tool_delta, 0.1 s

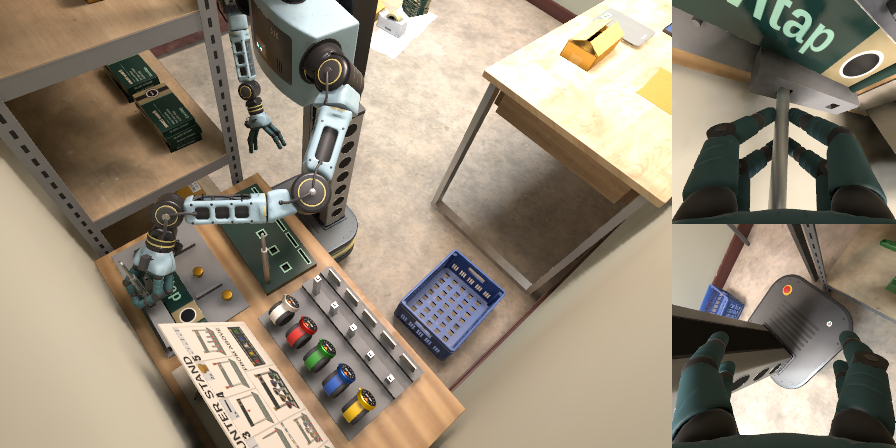R -156 1289 1141, 30 79 -53, -88 45 16, 112, tips 19 -66 131, 19 66 131, -19 66 131, -19 -66 131. L -349 946 359, -28 71 -65, 92 0 -40, 8, tips 18 10 130, 19 -14 130, -19 -6 128, -19 4 128. Base. Camera 1880, 8 85 52, 100 -9 0

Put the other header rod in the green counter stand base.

R500500500500500500500t500500500i500500500m500500500r500500500 L496500496500500500492t500485493i500525487m500517490r500483489 B500500500
